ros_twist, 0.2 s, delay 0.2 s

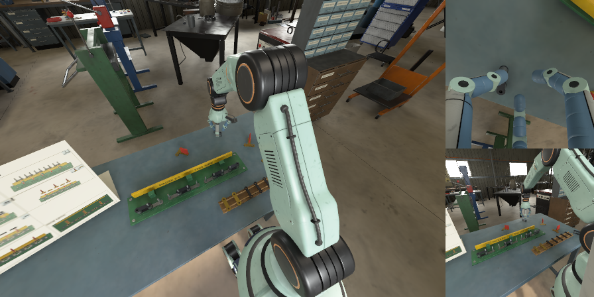R 547 -69 80, 2 1 -100, 5 100 1, 38, tips 0 -27 147, 24 14 147, -24 13 146. Base. Head -28 52. Camera 40 175 643, 54 -29 -79, -47 -88 0

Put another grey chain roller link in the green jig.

twist: {linear: {x: 0.032, y: -0.003, z: -0.031}, angular: {x: 0.02, y: 0.03, z: 0.28}}
gripper: {position: 0.038}
thumb: {thumb_x: 0.000, thumb_y: 0.000, thumb_z: 0.000}
index: {index_x: 0.000, index_y: 0.000, index_z: 0.000}
middle: {middle_x: 0.000, middle_y: 0.000, middle_z: 0.000}
cmd_vel: {linear: {x: 0.000, y: 0.000}, angular: {z: 0.00}}
head: {pan: 0.00, tilt: 0.00}
